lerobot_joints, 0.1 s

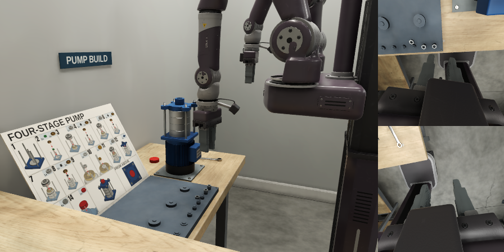R joints 25 3 17 133 1 26 -29, 287 -294 1043, 1 0 -100, 6 -100 0, 44. L joints -8 17 55 107 3 2 -6, 305 153 872, -1 0 -100, -19 -98 0, 26. Torso joints 774. Base. Camera -24 996 1180, 41 -88 -26, -91 -42 0
{"right_j1.pos": 25.2, "right_j2.pos": 3.0, "right_j3.pos": 16.9, "right_j4.pos": 133.4, "right_j5.pos": 0.9, "right_j6.pos": 26.0, "right_j7.pos": -29.3, "right_grip.pos": 47, "left_j1.pos": -8.2, "left_j2.pos": 17.1, "left_j3.pos": 54.9, "left_j4.pos": 106.7, "left_j5.pos": 3.2, "left_j6.pos": 2.1, "left_j7.pos": -6.1, "left_grip.pos": 27, "t1.pos": 773.9, "forward.pos": 0.0, "left.pos": 0.0, "turn_left.pos": 0.0}

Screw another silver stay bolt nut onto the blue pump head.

{"right_j1.pos": 25.2, "right_j2.pos": 3.0, "right_j3.pos": 16.9, "right_j4.pos": 133.4, "right_j5.pos": 0.8, "right_j6.pos": 26.1, "right_j7.pos": -29.2, "right_grip.pos": 47, "left_j1.pos": -4.4, "left_j2.pos": 28.0, "left_j3.pos": 54.9, "left_j4.pos": 105.3, "left_j5.pos": 0.8, "left_j6.pos": -7.8, "left_j7.pos": 1.1, "left_grip.pos": 27, "t1.pos": 773.7, "forward.pos": 0.0, "left.pos": 0.0, "turn_left.pos": 0.0}
